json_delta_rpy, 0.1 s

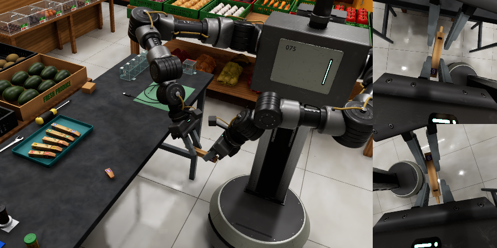R 483 -259 119, 6 51 -86, 99 -11 0, 28. L 488 -209 115, -6 -54 -84, -99 11 0, 17. Camera 1297 1 843, -76 -28 -59, -39 92 7

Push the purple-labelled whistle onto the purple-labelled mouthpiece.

{"right": {"position": {"x": 1.6, "y": -16.1, "z": 2.3}, "rotation": {"roll": 0.0, "pitch": 0.2, "yaw": -3.0}}, "left": {"grip": 0.00}}
